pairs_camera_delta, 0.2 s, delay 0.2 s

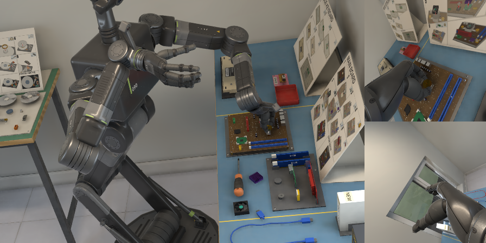R 30 -166 1549, 98 -17 -5, 7 63 -78, 96, tips 15 -12 123, 21 106 124, 4 106 125, -13 107 122, -28 104 102. L 330 20 2225, 16 80 58, -54 56 -63, 10, tips 15 -29 124, 15 -64 125, 7 -45 63, -10 -42 56, -22 -42 51. Base. Camera 1435, -16 -79 -59

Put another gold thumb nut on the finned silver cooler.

R: position x=+0 y=+0 z=+0 | L: position x=+0 y=+6 z=+3 rotation rx=-0.2 ry=+0.3 rz=-0.3 grip=-10 thumb thumb_x=+1 thumb_y=-11 thumb_z=-3 index index_x=+1 index_y=+10 index_z=-3 middle middle_x=+0 middle_y=+0 middle_z=+1 ring ring_x=+0 ring_y=+0 ring_z=+0 little little_x=+0 little_y=+0 little_z=+0 | base forward=+0 left=+0 turn_left=+0.0
